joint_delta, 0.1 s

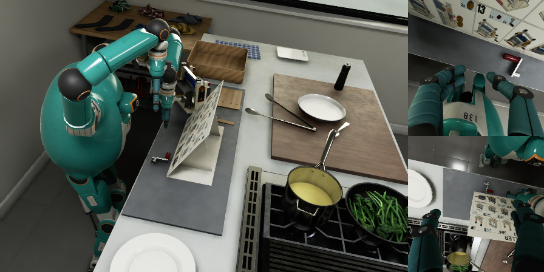R joints 3 143 41 93 -31 107 127, 278 -264 405, 0 0 -100, 0 100 0, 126, tips 0 -75 146, 12 74 147, -12 74 147. L joints 115 32 -79 106 -70 83 8, 317 -52 136, 0 0 -100, 1 -100 0, 38, tips 0 28 146, 12 -27 147, -12 -27 146. Torso joints 486. Base. Camera 297 -1324 1078, 12 77 -62, 99 -7 10

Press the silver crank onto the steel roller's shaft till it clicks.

R503491497503496502498500 L503492499494501501502499t500500500i500500500m500500501 B498487476
